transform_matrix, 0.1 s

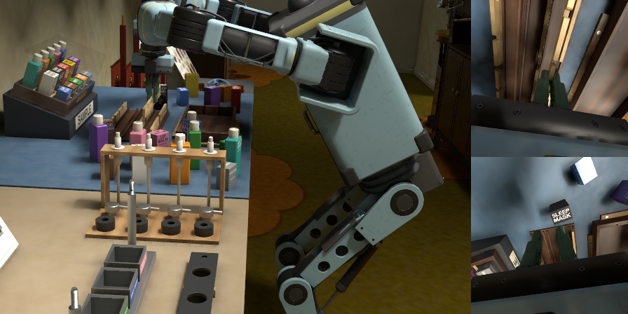R 556 -222 154, 1 -1 -100, -100 0 -1, 24. L 524 -11 86, 1 1 -100, -100 2 -1, 5. Base. Camera 262 1824 525, 1 -95 -31, -100 -3 4
right matrix: 0.004 -1.000 0.010 0.556 -1.000 -0.004 -0.012 -0.222 0.012 -0.010 -1.000 0.154; gripper: 0.024
left matrix: -0.016 -1.000 0.010 0.524 -1.000 0.016 0.005 -0.011 -0.005 -0.010 -1.000 0.086; gripper: 0.005
base: 0.000 0.000 0.000

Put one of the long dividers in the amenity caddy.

right matrix: 0.002 -1.000 0.011 0.556 -1.000 -0.002 -0.011 -0.222 0.011 -0.011 -1.000 0.154
left matrix: -0.016 -1.000 0.002 0.476 -1.000 0.016 0.005 -0.009 -0.005 -0.002 -1.000 0.087; gripper: 0.000
